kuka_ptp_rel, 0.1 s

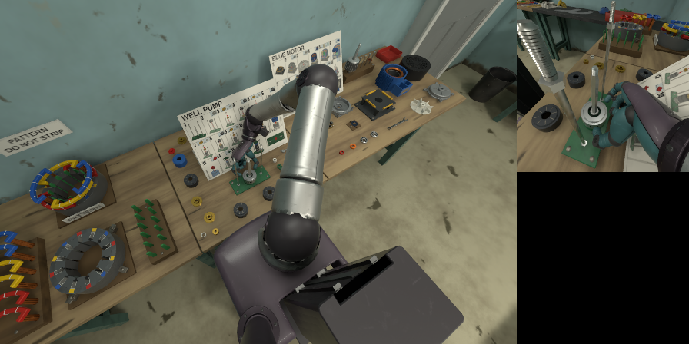R joints 43 73 33 82 -7 71 -96, 408 -72 51, -51 -1 -86, -1 100 0, 37, tips 15 11 115, 15 82 114, 6 43 74, -10 40 65, -21 39 59. Torso joints 726. Base. Head -31 60. Camera 0 118 835, 43 -25 -87, -51 -86 0

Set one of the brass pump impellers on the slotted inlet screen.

PTP_REL {A1 0.87, A2 -2.76, A3 1.32, A4 1.32, A5 0.52, A6 1.51, A7 0.96}
GRIP(32.5)
SET_thumb({thumb_x 0.7, thumb_y 1.7, thumb_z -2.1})
SET_index({index_x 1.1, index_y -2.0, index_z -1.9})
